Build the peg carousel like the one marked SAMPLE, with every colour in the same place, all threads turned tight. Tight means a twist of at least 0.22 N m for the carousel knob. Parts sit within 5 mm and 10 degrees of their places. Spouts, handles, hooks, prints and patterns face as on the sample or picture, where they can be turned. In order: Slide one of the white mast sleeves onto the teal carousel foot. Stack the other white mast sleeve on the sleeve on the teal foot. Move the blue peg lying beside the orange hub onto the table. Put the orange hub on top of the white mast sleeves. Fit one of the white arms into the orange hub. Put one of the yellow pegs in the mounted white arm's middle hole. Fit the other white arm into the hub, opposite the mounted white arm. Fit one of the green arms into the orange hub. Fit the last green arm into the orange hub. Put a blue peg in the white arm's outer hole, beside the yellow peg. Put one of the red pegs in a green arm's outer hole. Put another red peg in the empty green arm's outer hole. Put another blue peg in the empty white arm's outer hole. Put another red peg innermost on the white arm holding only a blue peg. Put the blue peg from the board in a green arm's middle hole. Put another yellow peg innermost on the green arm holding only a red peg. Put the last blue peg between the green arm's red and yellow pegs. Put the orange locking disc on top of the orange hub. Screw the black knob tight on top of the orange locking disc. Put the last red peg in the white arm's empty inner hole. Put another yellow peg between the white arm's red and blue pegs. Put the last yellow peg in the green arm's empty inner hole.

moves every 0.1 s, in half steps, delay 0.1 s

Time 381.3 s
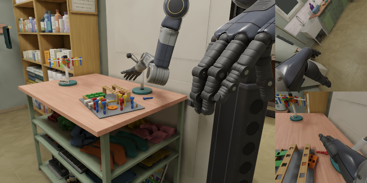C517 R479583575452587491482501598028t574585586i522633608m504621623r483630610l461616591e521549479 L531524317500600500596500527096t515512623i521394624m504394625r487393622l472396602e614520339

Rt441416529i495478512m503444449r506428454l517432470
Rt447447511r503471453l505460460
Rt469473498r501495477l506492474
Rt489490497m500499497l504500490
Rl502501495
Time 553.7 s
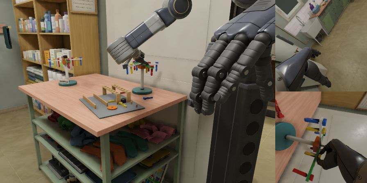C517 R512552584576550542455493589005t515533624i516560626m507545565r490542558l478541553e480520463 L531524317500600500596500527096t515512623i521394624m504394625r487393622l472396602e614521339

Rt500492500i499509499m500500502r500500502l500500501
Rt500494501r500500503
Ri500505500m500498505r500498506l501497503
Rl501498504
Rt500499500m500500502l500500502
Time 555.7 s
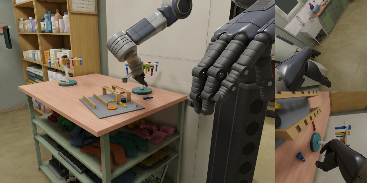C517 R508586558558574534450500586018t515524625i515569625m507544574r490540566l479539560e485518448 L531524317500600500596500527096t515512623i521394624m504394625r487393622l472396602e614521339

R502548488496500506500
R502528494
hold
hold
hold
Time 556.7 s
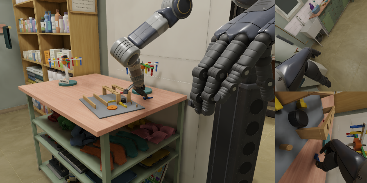C517 R508601555555576533449500586018t515524625i515569625m507544574r490540566l479539560e485521452 L531524317500600500596500527096t515512623i521394624m504394625r487393622l472396602e614521339

hold
R502500500
hold
Rt501505500i500497500
Rt500506500i500491500
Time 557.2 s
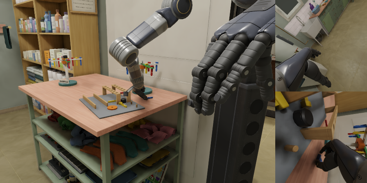C517 R508602555555576533449500586017t515524625i515569625m507544574r490540566l479539560e485521453 L531524317500600500596500527096t515512623i521394624m504394625r487393622l472396602e614521339

Ri500496500
Rt500505500i500495500
Rt500501499i500498499
Rt501503499i501495499m500500498r500500498l500500498
Rm500500497r500500497
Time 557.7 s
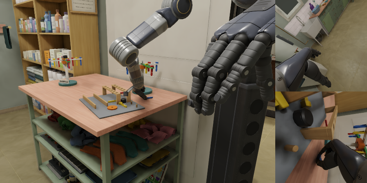C517 R508602555555576533449500586009t515529624i515563625m507544574r490540565l479539559e485521453 L531524317500600500596500527096t515512623i521394624m504394625r487393622l472396602e614521339

Rt501505499m500500497r500500497l500500497
Rt500505499i500496499m500500497r500500497
Rm500500497r500501498l500501498
hold
R502498502
R502484502
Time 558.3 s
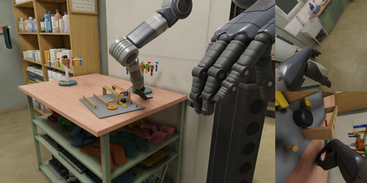C517 R508602555555576533449500586009t515530624i515562625m507544569r490541561l478540555e485521453 L531524317500600500596500527096t515512623i521394624m504394625r487393622l472396602e614521339

R500466502
R502442502
R502420502e523500463
R502408500e515492467
R502404500e505486476
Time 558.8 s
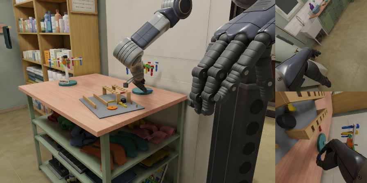C517 R508587556555577533449500586009t515530624i515562625m507544569r490541561l478540555e489522446 L531524317500600500596500527096t515512623i521394624m504394625r487393622l472396602e614521339

R502402502e497482484
R502402504e490480490
R502404504e486478496
R504404502e482476501
R502402502e476472505
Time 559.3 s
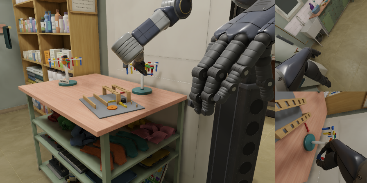C517 R508560556555577533449500586009t515530624i515562625m507544569r490541561l478540555e488517441 L531524317500600500596500527096t515512623i521394624m504394625r487393622l472396602e614521339

R504402504e470468511
R504402506498504504500e461458519
R504406508498508508500e455450527
R506426512497516516500
R511450516497522522500
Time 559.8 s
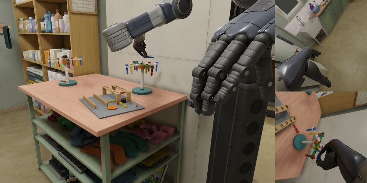C517 R509533556552581528454498589009t515530624i515562625m507544569r490541561l478540555e476503448 L531524317500600500596500527096t515512623i521394624m504394625r487393622l472396602e614521339

R511470518497526526500
R511482516497526528500
R511488516495526526500
R511488516497526526500
R511490516497526526500
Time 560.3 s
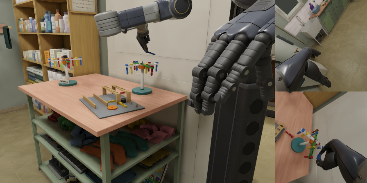C517 R510527560535593515479493598009t515530624i515562625m507544569r490541561l478540555e468492460 L531524317500600500596500527096t515512623i521394624m504394625r487393622l472396602e614521339

R511490516497524526500e483456545
R511488516495524528500
R510490514495526528500
R512492514497526526500
R512492514499526526500
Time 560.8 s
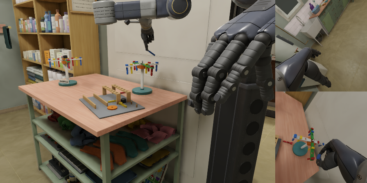C517 R512525563512599505505494600009t515530624i515562625m507544569r490541561l478540555e465482472 L531524317500600500596500527096t515512623i521394624m504394625r487393622l472396602e614521339

R510492514501526528500
R510496514503524528500
R512500512505524526500
R512502512507526526500
R512504512509526526500e498486512
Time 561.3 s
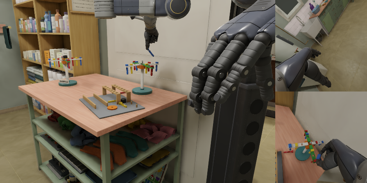C517 R514524566490599508528495596009t515530624i515562625m507544569r490541561l478540555e464477478 L531524317500600500596500527096t515512623i521394624m504394625r487393622l472396602e614521339

R512508510511526524500
R512510510513526524500
R510512510515526522500
R510514510517526521500
R510514508517526521500
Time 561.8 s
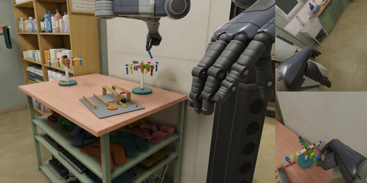C517 R516527570471592527554493584009t515530624i515562625m507544569r490541561l478540555e464478479 L531524317500600500596500527096t515512623i521394624m504394625r487393622l472396602e614521339

R510514508517526521500
R508514508517524521500
R508516508517524521500
R510516510517526521500
R508516510517526521500
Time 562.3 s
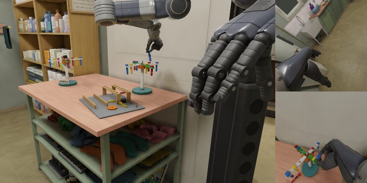C517 R517530572463580547572493569009t515530624i515562625m507544569r490541561l478540555e464483476 L531524317500600500596500527096t515512623i521394624m504394625r487393622l472396602e614521339

R508516510515526522500
R506514510515524522500
R506516508515520518500
R506522506508514512500
R504524504504508506500
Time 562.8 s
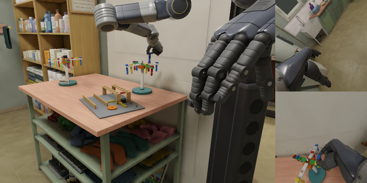C517 R519534575462565566586499551009t515530624i515562625m507544569r490541561l478540555e465488471 L531524317500600500596500527096t515512623i521394624m504394625r487393622l472396602e614521339

R504516502502504502500
R502506502
hold
hold
R500504500500502502500
R500508498500504502500
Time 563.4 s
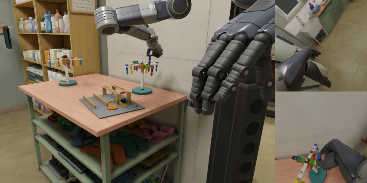C517 R519537576463563568588500548009t515530624i515562625m507544569r490541561l478540555e466491470 L531524317500600500596500527096t515512623i521394624m504394625r487393622l472396602e614521339

R502510498
R502514502
R502524504
R500534504
R500548504
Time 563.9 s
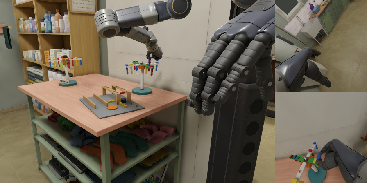C517 R518543576463563569588501547009t515530624i515562625m507544569r490541561l478540555e467496469 L531524317500600500596500527096t515512623i521394624m504394625r487393622l472396602e614521339

R500556504
R502546502
R502530502
R502514502
hold
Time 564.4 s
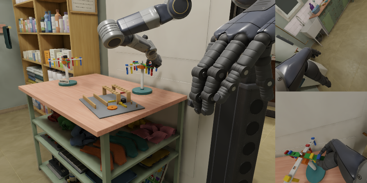C517 R518553576463563569588501547009t515530624i515562625m507544569r490541561l478540555e471504467 L531524317500600500596500527096t515512623i521394624m504394625r487393622l472396602e614521339

hold
Rt500503499i500497499
Rt500501500i500499500
Rt500499500i500501500
Rt500498500i500502500
Rt500497500i500503500
Rt500497500i500504500
Rm500500502r500500502l500500501
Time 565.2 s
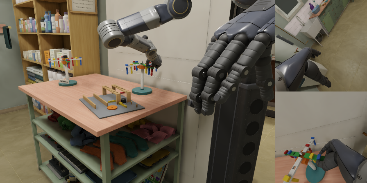C517 R518553576463563569588501547014t515526624i515566625m507544569r490541561l478540555e470504467 L531524317500600500596500527096t515512623i521394624m504394625r487393622l472396602e614521339

Rl500499502
Ri500501500m500500502r500500502l501499503
Rm500500502r500500502e502504496
Rm500500502r500500502l500500502e508514488
Rm499500502e513522484
R502500500m499500502r500499501l500500501e515524481
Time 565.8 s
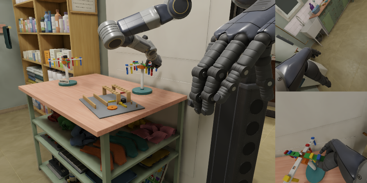C517 R518553576463563569588501547016t515525624i515568625m507544572r490541565l479539559e472507465 L531524317500600500596500527096t515512623i521394624m504394625r487393622l472396602e614521339

R506492492m500500502r500499501e515520477
R511482484e509508476
R507476480492496494500e496486488
R499478482484490487500e484468505
R494482488479486483500
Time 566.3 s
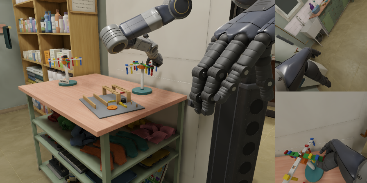C517 R519549572464567565587500549016t515525624i515568625m507543574r490540566l479539560e472506461 L531524317500600500596500527096t515512623i521394624m504394625r487393622l472396602e614521339

R490486492477484481500
R490486492475484481500
R488486492475484481500
R488488494477484481500
R488488494477484481500
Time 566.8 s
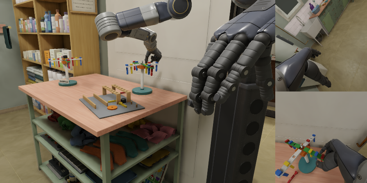C517 R516546568470585543579497562016t515525624i515568625m507544574r490540566l479539560e467493467 L531524317500600500596500527096t515512623i521394624m504394625r487393622l472396602e614521339

R488488494477484481500
R488488494477484481500
R488488492477486483500
R488488492477486483500
R490490494481488485500
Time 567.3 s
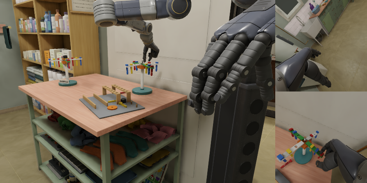C517 R512543565481596519569499573016t515525624i515568625m507544574r490540566l479539560e465481471 L531524317500600500596500527096t515512623i521394624m504394625r487393622l472396602e614521339

R494494498488492490500
R498498500
hold
R502500500500500500500
hold
R502500500t500498500i499502500
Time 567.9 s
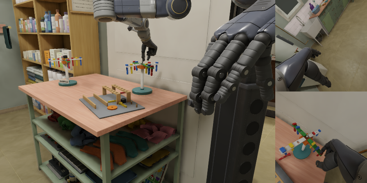C517 R511542564486598511565500576016t515525624i515568625m507544574r490540566l479539560e464479471 L531524317500600500596500527096t515512623i521394624m504394625r487393622l472396602e614521339

R496504494t500489500i499511500e502496492
R485512482498500498500t501482500i500518500e503498472
R471522467498498496500e508506446
R456532451498498496500e516510425
R448540438496498496500t500497500
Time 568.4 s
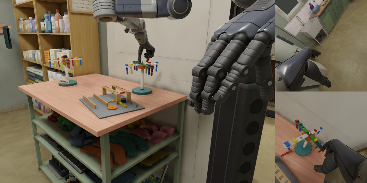C517 R505547557488599510564500577042t515508624i515586625m507544574r490540566l479539560e466480461 L531524317500600500596500527096t515512623i521394624m504394625r487393622l472396602e614521339

R442542434496498494500
R440544432496498494500
R440546432496500496500
R442546434494500496500e540524439
R440546434494498496500e538520449
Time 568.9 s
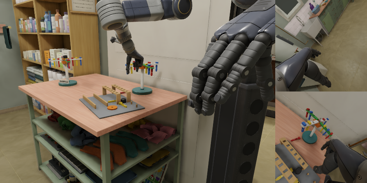C517 R488559538493600506563500578044t515507625i515587625m507544574r490540566l479539560e477488439 L531524317500600500596500527096t515512623i521394624m504394625r487393622l472396602e614521339

R438546432496498494500e537518457
R440546432496498494500
R440546434494500496500
R442548436494500496500
R450558446496498496500e514524494
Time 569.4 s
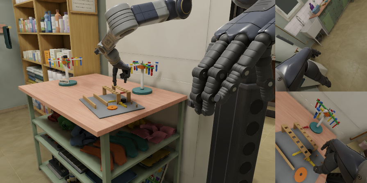C517 R471572519498600502562500578044t515507625i515587625m507544574r490540566l479539560e486495429 L531524317500600500596500527096t515512623i521394624m504394625r487393622l472396602e614521340

R459570455e508530504
R473576471496500498500e504538512
R485576484e503542518
R494562494e501534518
R498542498e500520512
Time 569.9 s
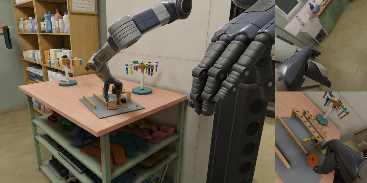C517 R464590511501600500562500579044t515507625i515587625m507544574r490540566l479539560e487503432 L531524317500600500596500527096t515512623i521394624m504394625r487393622l472396602e614521339

R500522502
R502508502
hold
hold
R500510504
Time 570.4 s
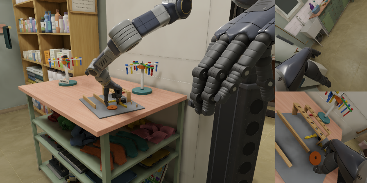C517 R464594511500600500561500579044t515507625i515587625m507544574r490540566l479539560e487506433 L531524317500600500596500527096t515512623i521394624m504394625r487393622l472396602e614521340

R496522506
R498528506
R500526502
R502516502
hold
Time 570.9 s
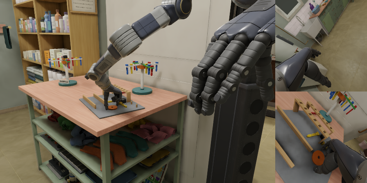C517 R463600512500600500561500579044t515507625i515587625m507544574r490540566l479539560e488510436 L531524317500600500596500527096t515512623i521394624m504394625r487393622l472396602e614521339

hold
R500500502t500504500i500496500
Rt500510500i500495500
Rt500504500i500495500
Rt500503500i500495500
Rt500502500i500495500
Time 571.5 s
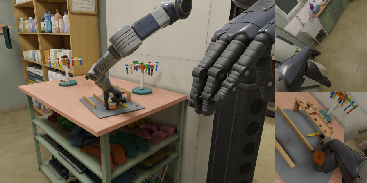C517 R463600512500600500561500579035t515513625i515581625m507544574r490540566l479539560e488510436 L531524317500600500596500527096t515512623i521394624m504394625r487393622l472396602e614521339

hold
Rt500501500
Rt500504499i500495499m500500497r500500498l500500498
Rr500500497l501500497
Rt500507499i500494499m500500497r500500497
Rm500500497r500500497l501500497
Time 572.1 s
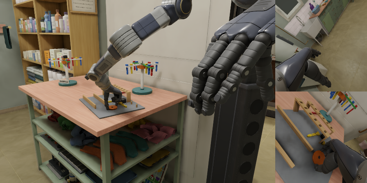C517 R463600512500600500561500579033t515513624i515578625m507544572r490540564l479539558e488510436 L531524317500600500596500527096t515512623i521394624m504394625r487393622l472396602e614521339

Rm500500497r500500497
Rm500500497
R502498502m500500497r500501498l500501499
R502486502
R502468500
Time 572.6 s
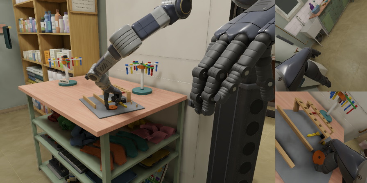C517 R463600512500600500561500579033t515513624i515578625m507544567r490540560l479540554e488509436 L531524317500600500596500527096t515512623i521394624m504394625r487393622l472396602e614521339

R502444500e495466482
R502422504500498500500e493450476
R504410512500494500500e495448476
R511408520500490500500e497450478
R519412533500480500500e497450482
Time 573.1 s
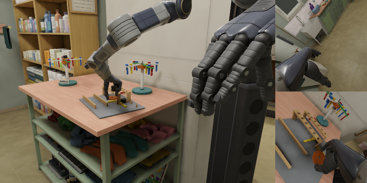C517 R464581513500600500559500581033t515513624i515578625m507544566r490541560l479540554e487497430 L531524317500600500596500527096t515512623i521394624m504394625r487393622l472396602e614521339

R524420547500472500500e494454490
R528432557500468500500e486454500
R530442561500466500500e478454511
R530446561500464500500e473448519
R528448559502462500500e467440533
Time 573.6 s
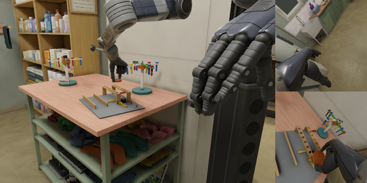C517 R471561527500600499534501594033t515513624i515578625m507544566r490541560l479540554e482483431 L531524317500600500596500527096t515512623i521394624m504394625r487393622l472396602e614521340

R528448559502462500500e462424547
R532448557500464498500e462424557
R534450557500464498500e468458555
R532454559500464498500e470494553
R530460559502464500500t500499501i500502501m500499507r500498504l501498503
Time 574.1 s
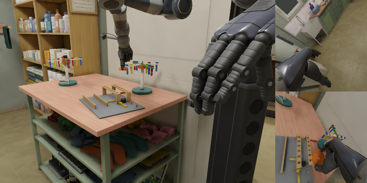C517 R478548540500600499505501600028t515517624i515575625m507544566r490541560l479540554e474469443 L531524317500600500596500527096t515512623i521394624m504394625r487393622l472396602e614521340

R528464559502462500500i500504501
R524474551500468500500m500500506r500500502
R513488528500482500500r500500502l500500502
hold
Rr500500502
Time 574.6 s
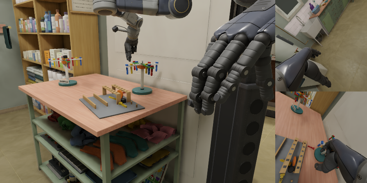C517 R484540554500600500476500597030t515516625i515577625m507543574r491539564l479538558e467474459 L531523317500600500596500527096t515512623i521394624m504394625r487393622l472396602e614521340

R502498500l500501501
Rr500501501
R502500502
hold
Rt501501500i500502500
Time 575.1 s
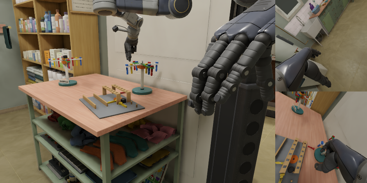C517 R484540554500600500477500597030t515516625i515577625m507543574r491540566l479539559e467474459 L531524317500600500596500527096t515512623i521394624m504394625r487393622l472396602e614521340

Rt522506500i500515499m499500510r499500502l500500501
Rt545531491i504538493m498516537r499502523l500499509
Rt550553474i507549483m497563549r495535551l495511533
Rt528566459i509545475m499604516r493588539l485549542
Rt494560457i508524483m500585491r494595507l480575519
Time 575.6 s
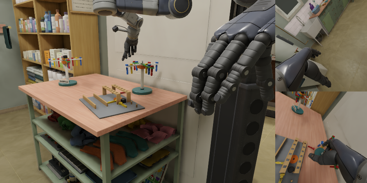C517 R484540554500600500477500597030t561544616i519615618m504563616r489545596l480539574e467474459 L531524317500600500596500527096t515512623i521394624m504394625r487393622l472396602e614521340

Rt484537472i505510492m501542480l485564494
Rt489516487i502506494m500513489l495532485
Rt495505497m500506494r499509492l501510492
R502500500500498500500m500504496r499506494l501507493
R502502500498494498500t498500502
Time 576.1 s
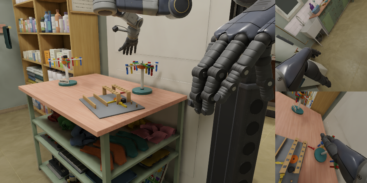C517 R484540554500600500476500597029t557604573i526643597m504652603r482643600l460618590e467474459 L531524317500600500596500527096t515512623i521394624m504394625r487393622l472396602e614521340

R504506500496488496500t500499501r500501498
R506510500494482492500
R506512498492476488500t499500500
R506514496490470486500
R506516496488468486500e493506530
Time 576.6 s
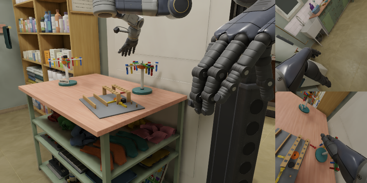C517 R485542552508600495461508592030t556604574i526644597m504654602r482645597l460623585e466477464 L531524317500600500596500527096t515512623i521394624m504394625r487393622l472396602e614521340

R506516496488468486500e495506532
R506514496490468486500e497506528
R508514496490468486500
R506516494490468486500
R506516494490468486500
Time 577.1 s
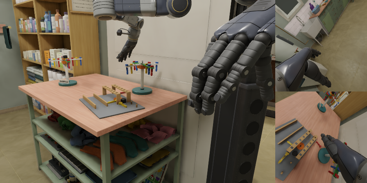C517 R487547551524597489437524574030t556604574i526644597m504654602r482645597l460623585e465479471 L531524317500600500596500527096t515512623i521394624m504394625r487393622l472396602e614521341

R506516494490468486500
R508514496490470486500e499508518
R506516494492470486500e500510512
R506516492493468484500e502514504
R508516492493468484500
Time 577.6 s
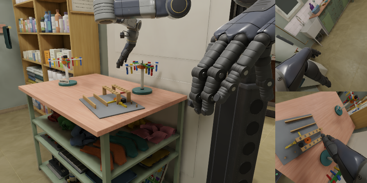C517 R489551549540591490422539549030t555604574i526644597m504654602r482645597l460623585e464483474 L531523317500600500596500527096t515512623i521394624m504394625r487393622l472396602e614521340

R506516492495468484500
R506516492497468484500
R506516492499468484500
R508516492501468482500
R508516492501468482500e507520474
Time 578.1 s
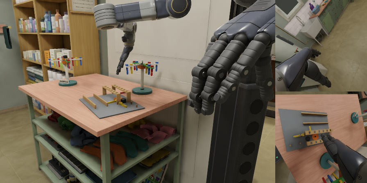C517 R491555547556583503419554523030t555604574i526644597m504654602r482645597l460623585e466489470 L531524317500600500596500527096t515512623i521394624m504394625r487393622l472396602e614521340

R508516490501468484500
R508518490503468484500
R508518490503468484500
R508516490503468482500
R508516492503468482500e515522467
